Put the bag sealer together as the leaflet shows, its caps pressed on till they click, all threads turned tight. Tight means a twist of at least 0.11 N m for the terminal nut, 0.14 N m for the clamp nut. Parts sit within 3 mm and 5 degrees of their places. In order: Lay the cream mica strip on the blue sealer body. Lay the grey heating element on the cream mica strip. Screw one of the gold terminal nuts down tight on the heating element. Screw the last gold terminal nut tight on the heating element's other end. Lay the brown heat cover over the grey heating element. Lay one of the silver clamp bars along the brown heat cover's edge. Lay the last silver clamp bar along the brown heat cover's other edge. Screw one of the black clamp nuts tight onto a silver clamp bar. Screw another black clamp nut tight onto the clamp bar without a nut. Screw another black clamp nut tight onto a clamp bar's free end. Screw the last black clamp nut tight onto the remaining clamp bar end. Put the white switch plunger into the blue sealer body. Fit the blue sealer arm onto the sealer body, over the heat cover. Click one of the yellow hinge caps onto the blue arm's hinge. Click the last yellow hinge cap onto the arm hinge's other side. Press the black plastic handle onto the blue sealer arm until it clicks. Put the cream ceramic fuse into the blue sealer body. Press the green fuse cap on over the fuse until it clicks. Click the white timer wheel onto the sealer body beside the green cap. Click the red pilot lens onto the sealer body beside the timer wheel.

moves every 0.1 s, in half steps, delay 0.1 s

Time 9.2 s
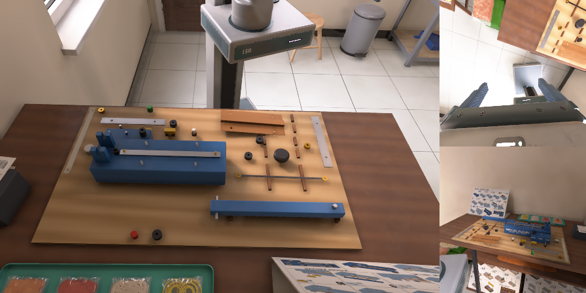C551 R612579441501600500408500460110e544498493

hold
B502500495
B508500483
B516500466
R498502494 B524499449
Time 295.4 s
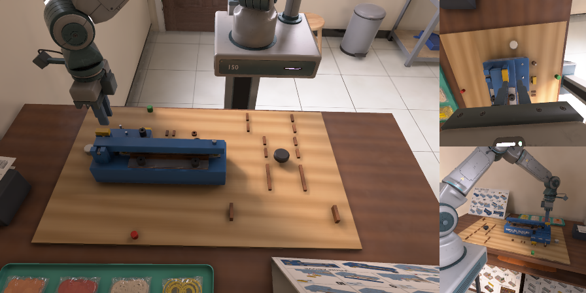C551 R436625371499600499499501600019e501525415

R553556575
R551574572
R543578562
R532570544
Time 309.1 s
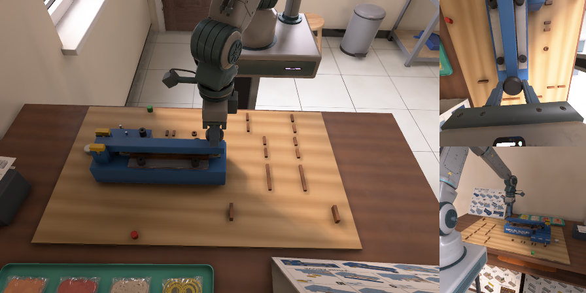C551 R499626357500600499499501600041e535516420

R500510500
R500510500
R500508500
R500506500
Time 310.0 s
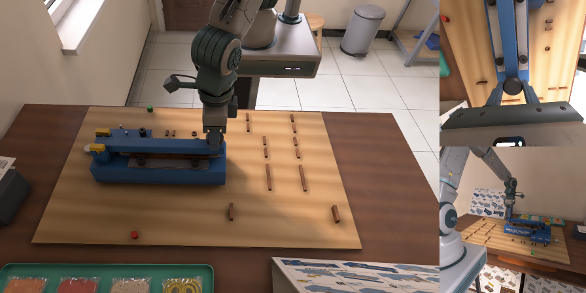C551 R499628357500600499499501600041e535517419

R500516500
R500520500
R500522500
R500518500
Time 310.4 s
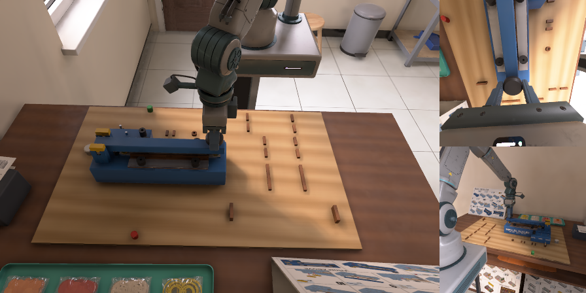C551 R499629357500600499499501600041e534518418

R500512500
R500506500
R500502500
R500500500
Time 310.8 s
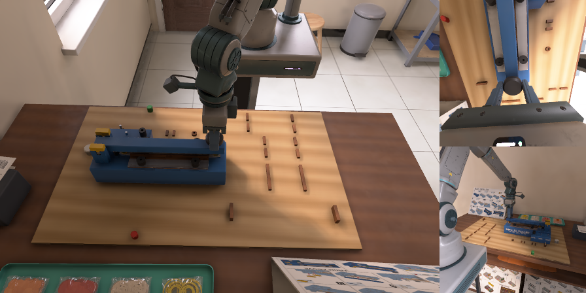C551 R499629357500600499499501600041e534517419

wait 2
R500500500500498500510
hold
R500500500500500500500
hold
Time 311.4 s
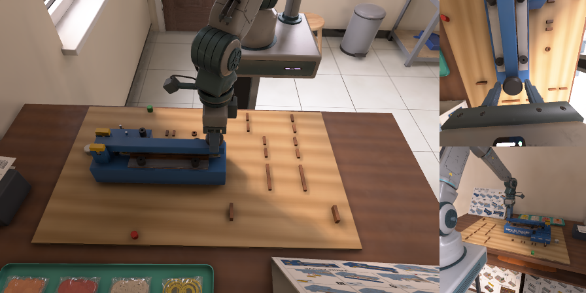C551 R499629357500600499499501600051e534517419

R500488500
R500470500
R496456502500498500500
R490456508500494500500
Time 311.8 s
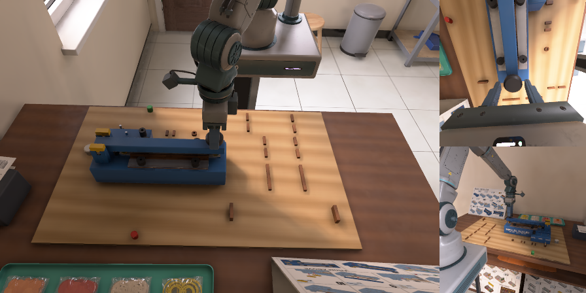C551 R498623357500600499499501600051e535515421

R471468515500484500500
R447486526500472500500
R420506536500460500469
R402522545500452500500
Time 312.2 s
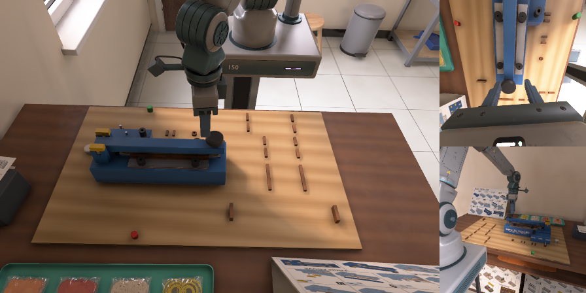C551 R488620362500600499480501598043e528513424

R394530549500446500500
R393534551500444500500
R393538551502444500500
R394540549500444500500
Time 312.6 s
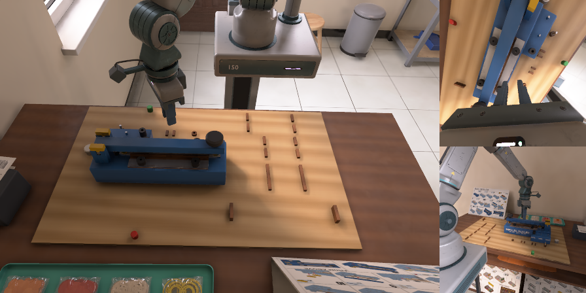C551 R465627372500600499443500582020e513515424

R394540549500444500500
R396540549500446502500
R400540547500448502500
R404540546500450500500
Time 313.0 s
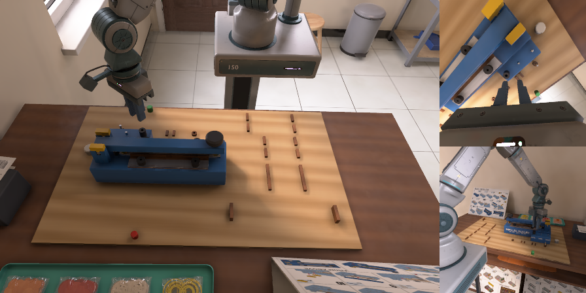C551 R443635382500600500416500554020e497520424

R420542538500458500500e436532501
R447544526500472500500
R473546513500484502500
R490546506
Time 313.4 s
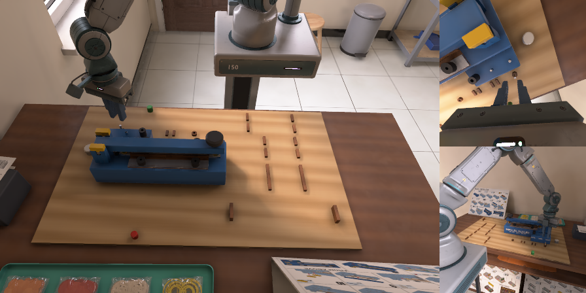C551 R431645388500600500406500534020e485526423

R498538500
hold
R500504500
hold
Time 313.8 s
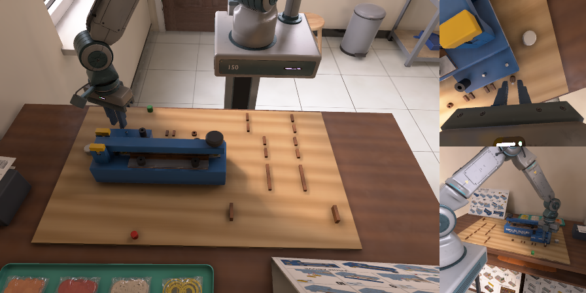C551 R430650388499600500406499533020e483529422

hold
R500510500
R502518500
R500520500
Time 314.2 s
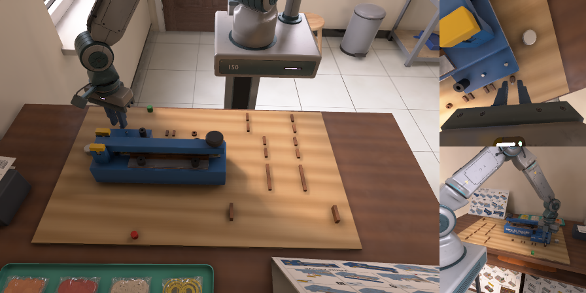C551 R430652388499600500406499534020e483530421

R500516500
hold
hold
hold
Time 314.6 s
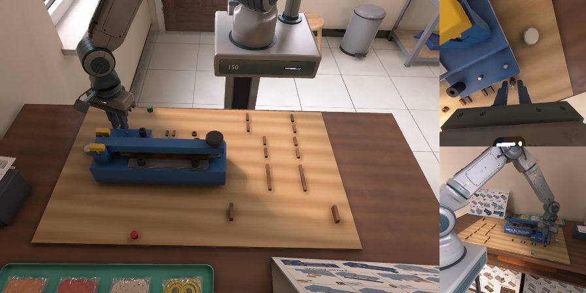C551 R430654388499600500406499534020e482531421

R500500500500500500480
hold
hold
hold
R500490500
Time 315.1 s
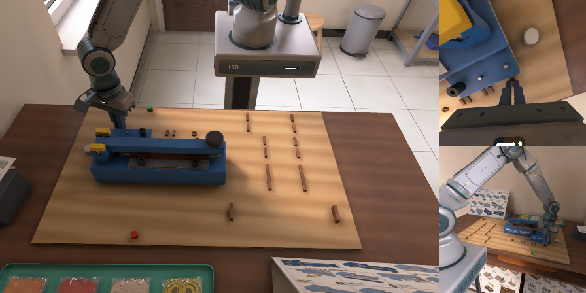C551 R430654388499600500406499534005e482531421

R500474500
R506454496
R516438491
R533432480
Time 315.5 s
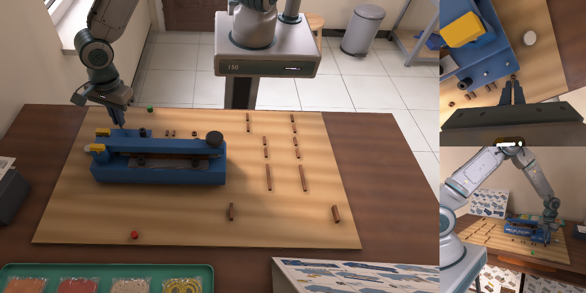C551 R432645387499600499406499534005e486526423

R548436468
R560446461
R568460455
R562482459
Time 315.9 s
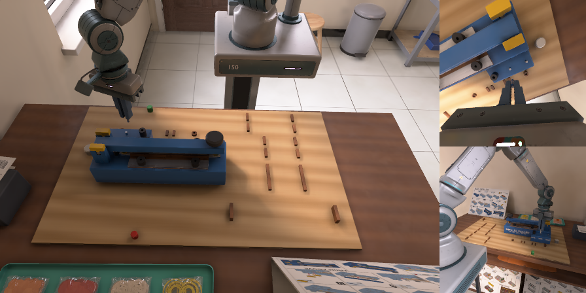C551 R444633380499600499406499534006e496519424

R545502470
R525512485
R508508494
hold
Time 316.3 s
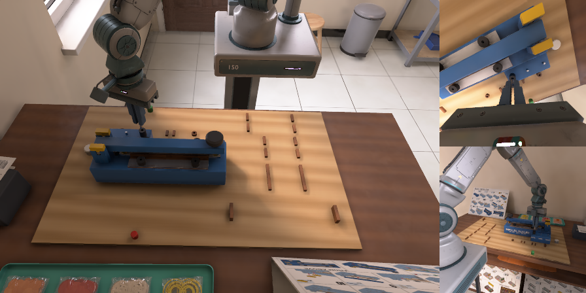C551 R450634376499600500406499534005e500519423

hold
hold
R500502500
R500506500
R500510500
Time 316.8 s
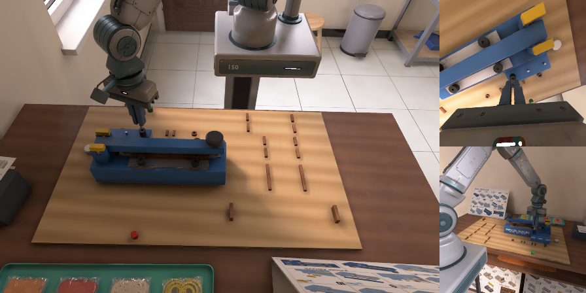C551 R450635376499600500406500534005e499520422

R498510500
R500510500
R500510500
R500500500
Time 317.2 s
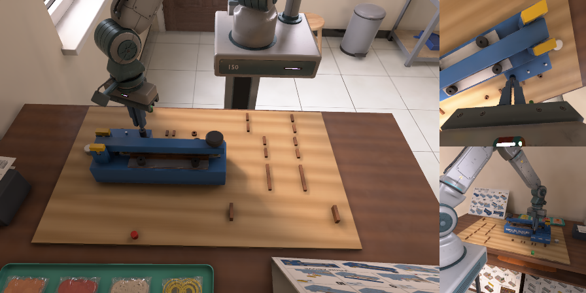C551 R450637376499600499406499534005e499521422

hold
hold
hold
hold
hold
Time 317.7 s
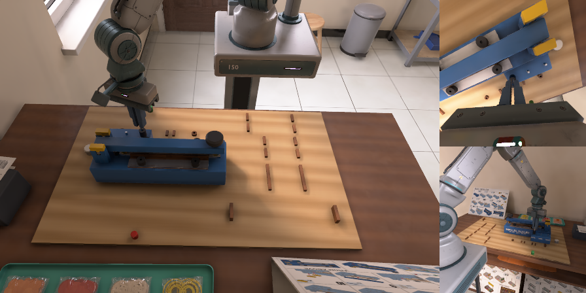C551 R450636376499600500406500534005e499520422

hold
R500502500
R500504500
R500506500
R500506500
R500506500
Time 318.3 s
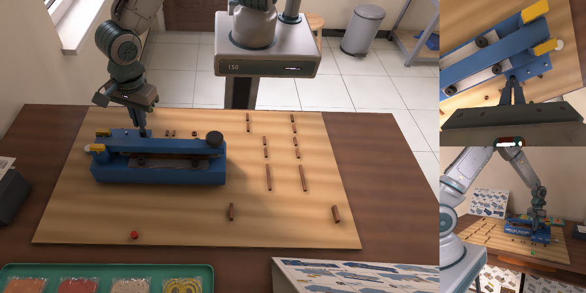C551 R450637376499600500406500534005e499521422

R500506500
R500506500
R500506500
R500506500
